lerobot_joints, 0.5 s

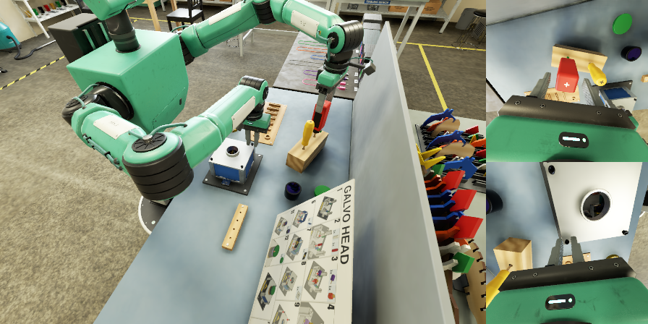R joints 105 24 -100 111 -79 82 -6, 493 -36 111, 0 0 -100, -100 0 0, 17. L joints 115 18 -110 67 -64 89 24, 704 107 223, -1 1 -100, -35 -94 0, 65. Torso joints 569. Base. Camera 669 -586 666, -24 61 -75, 94 33 -3
{"right_j1.pos": 104.9, "right_j2.pos": 24.5, "right_j3.pos": -100.2, "right_j4.pos": 110.5, "right_j5.pos": -78.7, "right_j6.pos": 82.0, "right_j7.pos": -5.8, "right_grip.pos": 15, "left_j1.pos": 114.7, "left_j2.pos": 17.6, "left_j3.pos": -110.2, "left_j4.pos": 66.8, "left_j5.pos": -63.7, "left_j6.pos": 89.3, "left_j7.pos": 24.2, "left_grip.pos": 59, "t1.pos": 568.7, "forward.pos": 0.0, "left.pos": 0.0, "turn_left.pos": 0.0}

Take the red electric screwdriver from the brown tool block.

{"right_j1.pos": 106.8, "right_j2.pos": 28.0, "right_j3.pos": -98.9, "right_j4.pos": 110.4, "right_j5.pos": -76.5, "right_j6.pos": 84.3, "right_j7.pos": -11.9, "right_grip.pos": 15, "left_j1.pos": 111.8, "left_j2.pos": 18.5, "left_j3.pos": -111.1, "left_j4.pos": 69.5, "left_j5.pos": -65.8, "left_j6.pos": 85.5, "left_j7.pos": 25.6, "left_grip.pos": 59, "t1.pos": 567.6, "forward.pos": 0.0, "left.pos": 0.1, "turn_left.pos": 0.0}
